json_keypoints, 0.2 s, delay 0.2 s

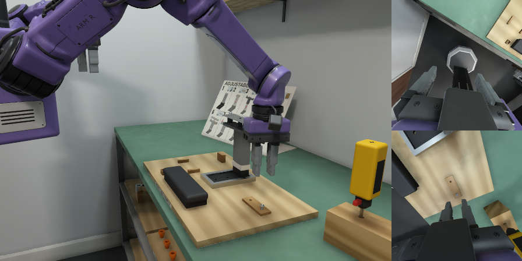R 478 -504 124, -1 0 -100, 85 -53 0, 25. L 320 139 339, 0 0 -100, 0 -100 0, 94. Base. Camera -57 -896 380, 62 74 -24, 77 -64 0
{"right": {"points": [478.4, -503.8, 243.7, 458.8, -492.2, 123.8, 496.6, -516.0, 123.6]}, "left": {"points": [319.7, 139.4, 459.3, 319.9, 82.3, 339.3, 319.7, 196.3, 339.2]}, "base": [0.0, 0.0, 0.000]}

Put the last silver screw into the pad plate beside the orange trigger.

{"right": {"points": [473.4, -511.3, 188.3, 453.8, -499.7, 68.4, 491.6, -523.4, 68.2]}, "left": {"points": [319.9, 139.4, 459.2, 320.0, 82.4, 339.2, 319.8, 196.4, 339.2]}, "base": [0.1, 0.0, 0.000]}
